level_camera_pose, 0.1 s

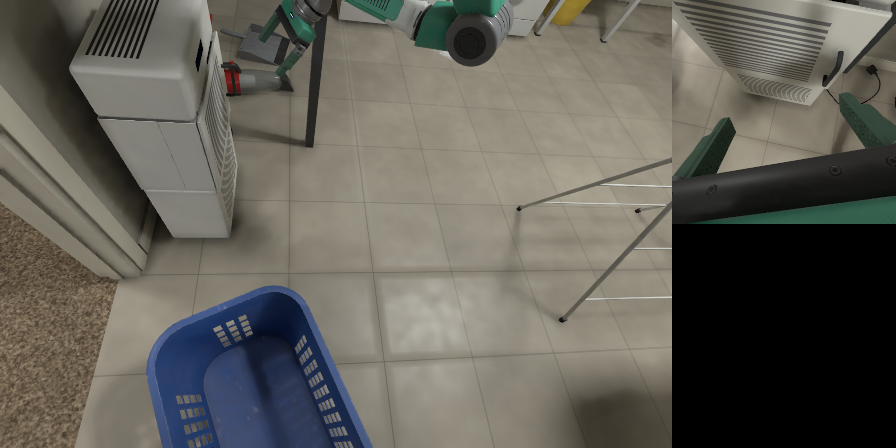R -91 550 807, -59 79 -17, -44 -14 89, 110. Base. Camera 1128, 11 86 50, 99 -13 0
R477638452441579483456486589110 B500500500

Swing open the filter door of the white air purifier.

R477638452441579483456486589101
